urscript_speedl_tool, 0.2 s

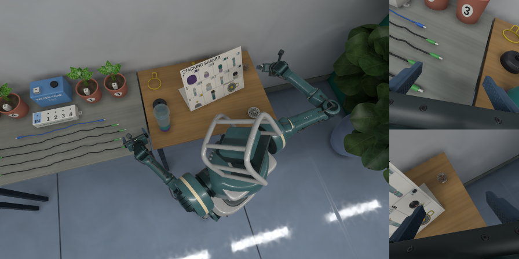R 468 1123 857, 1 79 62, 100 1 -3, 110. L -319 1283 485, -39 58 72, 88 -1 48, 110. Base. Camera 2194, 3 93 38, 100 -3 0

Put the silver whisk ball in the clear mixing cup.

speedl(in_tool([0.020, 0.057, 0.260, 0.41, 0.44, -0.49]), a=5) # right
rq_move(0) # right
speedl(in_tool([0.000, 0.000, 0.000, 0.00, 0.00, 0.00]), a=5) # left
rq_move(0) # left
set_base([0.000, 0.000, 0.00])
